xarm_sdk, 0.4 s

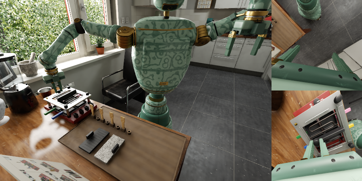R 114 -689 169, 1 2 -100, -63 78 1, 20. L 404 233 454, 0 0 -100, 0 100 0, 110. Base. Camera 925 -272 595, -87 9 -49, 11 99 0
right.set_servo_cartesian([113.8, -689.2, 168.9, 179.4, 1.0, -140.8])
right.set_gripper_position(153)
left.set_servo_cartesian([404.0, 232.6, 454.0, -179.7, 0.2, -180.0])
left.set_gripper_position(850)
base.move(0.0, 0.0, 0.0)

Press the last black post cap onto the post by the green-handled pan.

right.set_servo_cartesian([105.6, -775.3, 156.3, 179.8, 0.4, -140.9])
right.set_gripper_position(1)
left.set_servo_cartesian([404.2, 232.3, 453.8, -179.8, 0.1, -180.0])
